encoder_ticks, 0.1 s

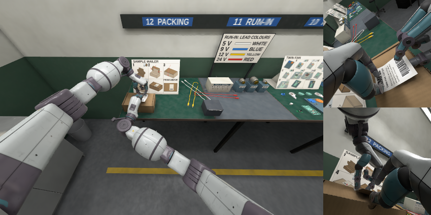R joints 52 -2 -60 83 -71 -77 92, 787 163 116, 86 -16 -48, 43 -28 86, 11, tips 22 35 153, 24 78 155, 8 54 93. L joints 92 24 -64 46 101 -81 -78, 885 159 101, -1 0 -100, 6 100 0, 9, tips 22 -37 153, 24 -79 154, 9 -54 91. Torso joints 482. Base. Head 0 46. Camera 194 0 646, 70 0 -72, 0 -100 0
2644,2029,1370,2988,1240,1176,3097,11,22,35,153,24,78,155,8,54,93,3095,2325,1324,2577,3197,1130,1155,9,22,-37,153,24,-79,154,9,-54,91,482,0,0,2048,2049,2571

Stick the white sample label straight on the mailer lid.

2641,2028,1368,2994,1239,1173,3094,10,22,35,152,23,78,155,8,54,93,3094,2325,1321,2574,3194,1132,1152,11,22,-36,153,24,-80,155,9,-54,91,481,0,0,2048,2050,2571
